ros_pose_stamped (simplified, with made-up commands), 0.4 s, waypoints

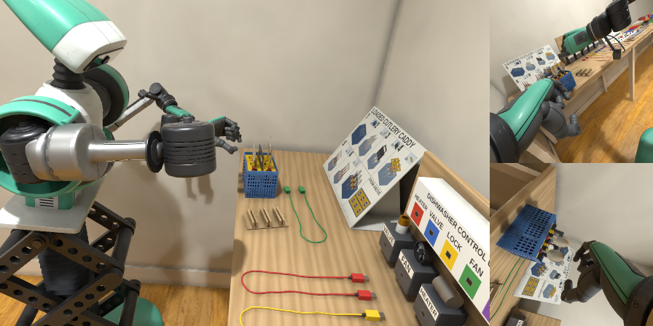R 485 83 189, 90 -29 -32, 34 94 9, 26, tips 16 18 107, 16 75 108, 6 44 74, -10 40 66, -21 39 60. L 303 284 122, 9 -48 -87, -76 53 -37, 19, tips 16 -23 107, 17 -71 108, 6 -43 74, -10 -41 66, -21 -40 59. Base. Camera 342 -846 583, 15 89 -43, 99 -13 7
right_pose: {position: {x: 0.4852, y: 0.0834, z: 0.1886}, orientation: {x: 0.165, y: 0.796, z: -0.062, w: 0.579}}
right_gripper: {position: 0.0265}
right_thumb: {thumb_x: 0.0158, thumb_y: 0.0181, thumb_z: 0.1070}
right_index: {index_x: 0.0164, index_y: 0.0753, index_z: 0.1075}
right_middle: {middle_x: 0.0064, middle_y: 0.0438, middle_z: 0.0740}
right_ring: {ring_x: -0.0097, ring_y: 0.0403, ring_z: 0.0663}
right_little: {little_x: -0.0209, little_y: 0.0388, little_z: 0.0599}
left_pose: {position: {x: 0.3032, y: 0.2845, z: 0.1220}, orientation: {x: 0.418, y: -0.873, z: 0.243, w: 0.063}}
left_gripper: {position: 0.0195}
left_thumb: {thumb_x: 0.0165, thumb_y: -0.0229, thumb_z: 0.1067}
left_index: {index_x: 0.0168, index_y: -0.0713, index_z: 0.1077}
left_middle: {middle_x: 0.0062, middle_y: -0.0434, middle_z: 0.0739}
left_ring: {ring_x: -0.0100, ring_y: -0.0406, ring_z: 0.0656}
left_little: {little_x: -0.0213, little_y: -0.0395, little_z: 0.0591}
base: {forward: 0.0000, left: 0.0000, turn_left: 0.000}

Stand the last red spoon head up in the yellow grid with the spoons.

right_pose: {position: {x: 0.4790, y: -0.0266, z: 0.1775}, orientation: {x: 0.330, y: 0.830, z: -0.073, w: 0.444}}
right_gripper: {position: 0.0269}
right_thumb: {thumb_x: 0.0158, thumb_y: 0.0180, thumb_z: 0.1070}
right_index: {index_x: 0.0161, index_y: 0.0759, index_z: 0.1081}
right_middle: {middle_x: 0.0065, middle_y: 0.0436, middle_z: 0.0732}
right_ring: {ring_x: -0.0097, ring_y: 0.0405, ring_z: 0.0656}
right_little: {little_x: -0.0211, little_y: 0.0391, little_z: 0.0595}
left_pose: {position: {x: 0.3033, y: 0.2844, z: 0.1219}, orientation: {x: 0.418, y: -0.873, z: 0.243, w: 0.064}}
left_gripper: {position: 0.0197}
left_thumb: {thumb_x: 0.0165, thumb_y: -0.0225, thumb_z: 0.1064}
left_index: {index_x: 0.0168, index_y: -0.0714, index_z: 0.1076}
left_middle: {middle_x: 0.0063, middle_y: -0.0434, middle_z: 0.0740}
left_ring: {ring_x: -0.0101, ring_y: -0.0406, ring_z: 0.0651}
left_little: {little_x: -0.0209, little_y: -0.0396, little_z: 0.0592}
base: {forward: -0.0001, left: -0.0001, turn_left: 0.000}
